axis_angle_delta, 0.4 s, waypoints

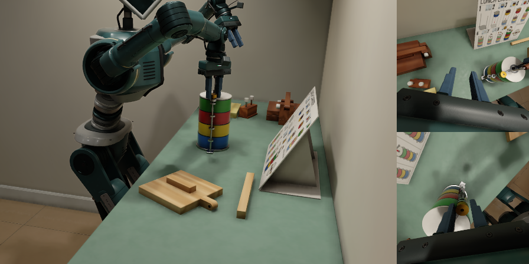R 364 -52 222, 0 -2 -100, -68 -73 1, 30. L 399 285 362, 52 -30 -80, -50 -87 0, 30. Base. Camera 602 -1523 590, -18 93 -32, 98 20 4

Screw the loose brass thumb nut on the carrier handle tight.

right position: 0.0 0.2 0.0; rotation: 0.00 0.01 1.00 52.7
left position: 0.0 0.0 0.0
base: 0.0 0.0 0.0
